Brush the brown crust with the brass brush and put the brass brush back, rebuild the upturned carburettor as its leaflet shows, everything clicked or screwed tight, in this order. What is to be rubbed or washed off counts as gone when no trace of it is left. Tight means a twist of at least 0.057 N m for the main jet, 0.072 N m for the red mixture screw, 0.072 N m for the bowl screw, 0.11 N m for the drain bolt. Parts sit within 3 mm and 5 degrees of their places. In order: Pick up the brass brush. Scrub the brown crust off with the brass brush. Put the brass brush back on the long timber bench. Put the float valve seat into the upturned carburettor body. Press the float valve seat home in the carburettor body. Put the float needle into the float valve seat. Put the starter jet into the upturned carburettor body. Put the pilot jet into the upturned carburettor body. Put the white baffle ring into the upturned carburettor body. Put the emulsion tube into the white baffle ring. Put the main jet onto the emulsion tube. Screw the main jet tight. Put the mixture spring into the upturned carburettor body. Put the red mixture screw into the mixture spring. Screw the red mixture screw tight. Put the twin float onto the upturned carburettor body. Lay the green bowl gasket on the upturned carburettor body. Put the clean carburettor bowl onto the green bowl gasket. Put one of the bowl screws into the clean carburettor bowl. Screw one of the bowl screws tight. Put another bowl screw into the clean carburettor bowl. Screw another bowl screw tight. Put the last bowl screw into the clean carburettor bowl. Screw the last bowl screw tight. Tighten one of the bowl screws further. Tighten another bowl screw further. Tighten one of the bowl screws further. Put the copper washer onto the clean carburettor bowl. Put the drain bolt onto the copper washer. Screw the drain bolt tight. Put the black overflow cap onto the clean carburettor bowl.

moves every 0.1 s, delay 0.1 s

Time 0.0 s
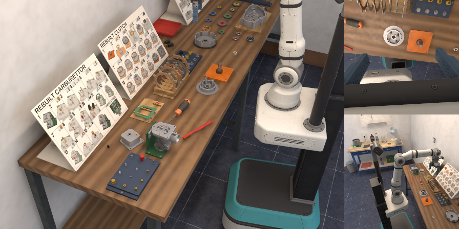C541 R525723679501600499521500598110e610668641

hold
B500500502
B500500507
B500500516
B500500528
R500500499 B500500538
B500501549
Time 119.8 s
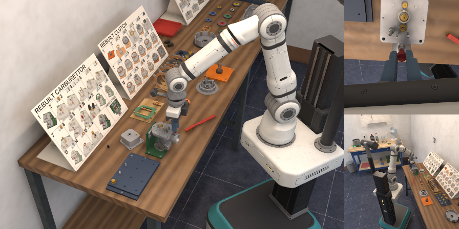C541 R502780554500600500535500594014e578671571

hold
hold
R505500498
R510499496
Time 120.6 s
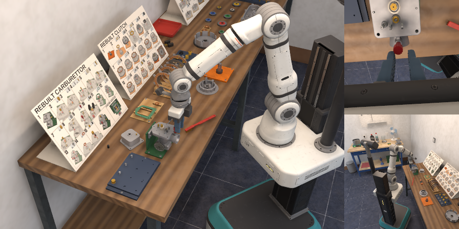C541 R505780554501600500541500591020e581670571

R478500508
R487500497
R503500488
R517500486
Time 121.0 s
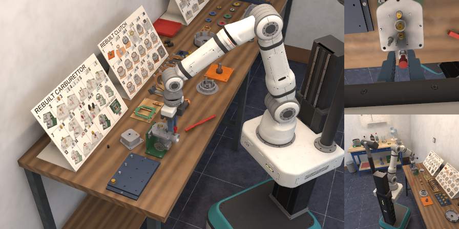C541 R499780555501600500541500591021e576672571

R520500493
R513499504
R497500512
R483500514
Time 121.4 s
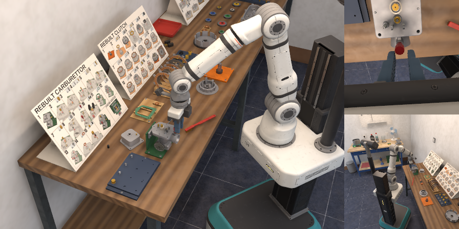C541 R505780554500600500541500591021e581670571

R480500507
R487500497
R503499488
R517500486
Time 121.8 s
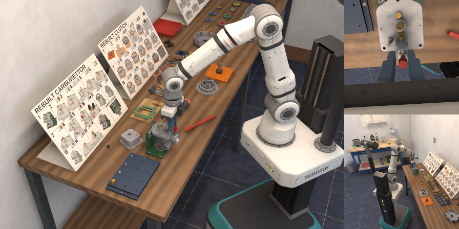C541 R499780555501600500541500591021e576672571

R520500493
R513499504
R497500512
R483500514
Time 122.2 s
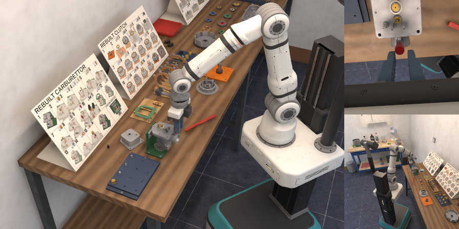C541 R505780554501600500541500591021e581670571

R480500507
R487500497
R503500488
R517500486
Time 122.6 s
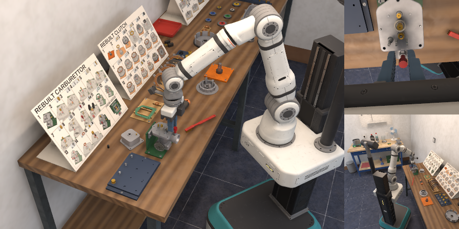C541 R499780555501600500541500591021e576672571

R520500493
R513500503
R497500512
R483499515
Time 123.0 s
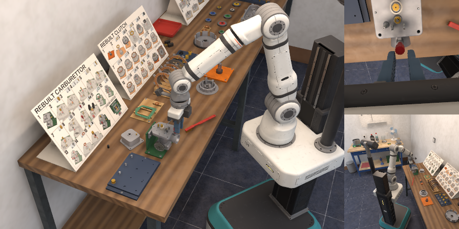C541 R505780554501600500541500591020e580670571

R480499507
R487500496
R503500488
R517500486
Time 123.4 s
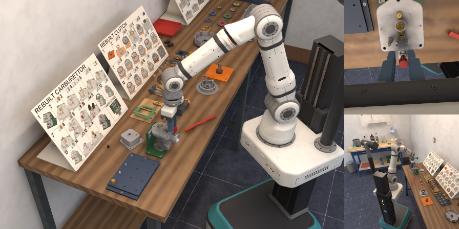C541 R499780555501600500541500591021e576672571

R521500493
R514500504
R497500512
R482500514
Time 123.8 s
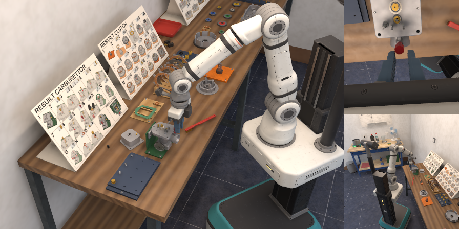C541 R505780554501600500541500591021e581670571

R479500507
R487500497
R503499488
R517500486
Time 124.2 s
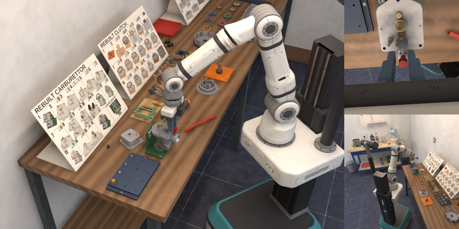C541 R499780555501600500541500591021e576672571

R521500493
R515499503
R498500512
R482500514
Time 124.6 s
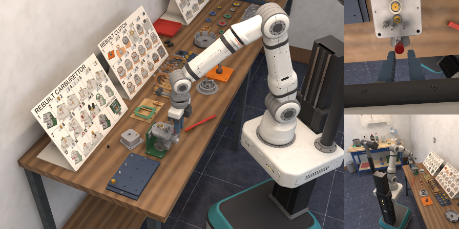C541 R505780554500600500541500591021e581670571

R477500508
R486501497
R504500487
R517500486
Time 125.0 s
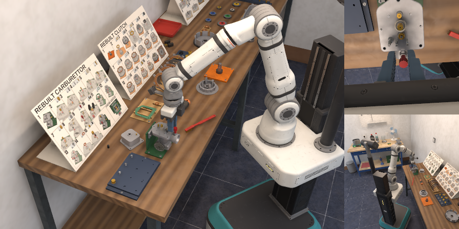C541 R499780555501600500541500591021e576672571

R518499490
R510499498
R499500503
R493500506
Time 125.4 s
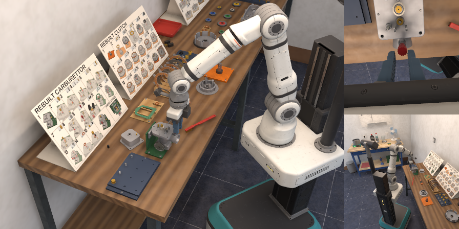C541 R504780553500600501541499591019e580671571

R494500504
hold
hold
R500500500500500500481
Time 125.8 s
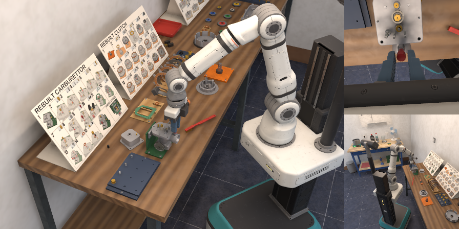C541 R502780555501600500541500591019e578671571

hold
hold
hold
R500500500500501500500
R500500500500510500500
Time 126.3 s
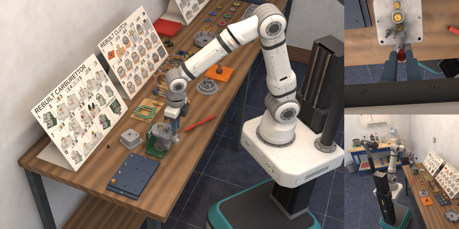C541 R502780554501600500541500591013e578671571

R500500500500521500500
R500500500500519500500
R500500500500509500500
hold
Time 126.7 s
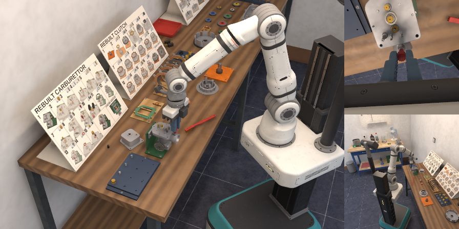C541 R502780554501600500559500581013e578671571

hold
R500500500500507500500
R500500500500512500500
R500500500500510500500
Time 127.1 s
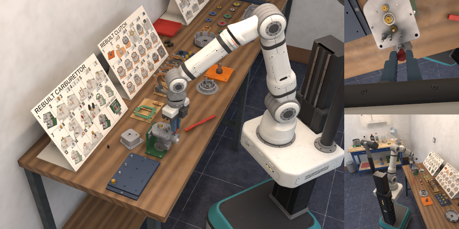C541 R502780554501600500563500578013e578671571

hold
hold
R500500500500500500510
R500500500500500500506
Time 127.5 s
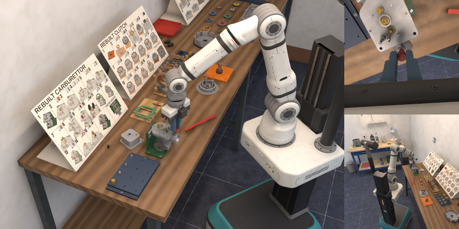C541 R502780554501600500569499572013e578671571

hold
hold
hold
hold
R500493500
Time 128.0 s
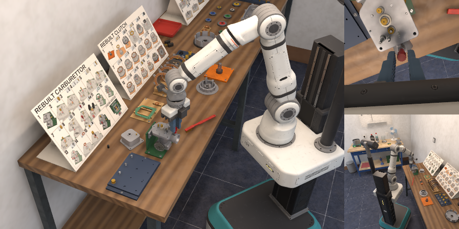C541 R502780554501600500569499572019e578671571

R500485500
R501480500
R501480500
R500478500
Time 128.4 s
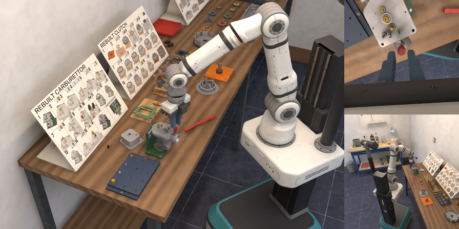C541 R502774554501600500569500572019e581670572

R500477500
R500485501
R500496500
hold
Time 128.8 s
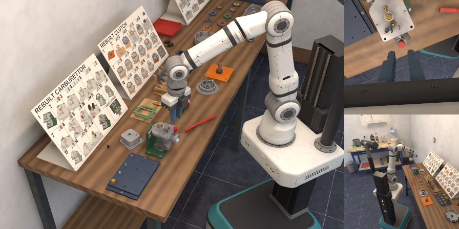C541 R502767555500600500569500572019e584669572

R500501500
hold
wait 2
B500500506
R500500500 B500500518
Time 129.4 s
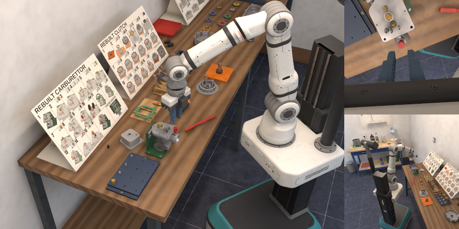C541 R502767554501600500569499572019e584669572

B500500534
R500500499 B500500550
B500500565
R500500499 B500501578
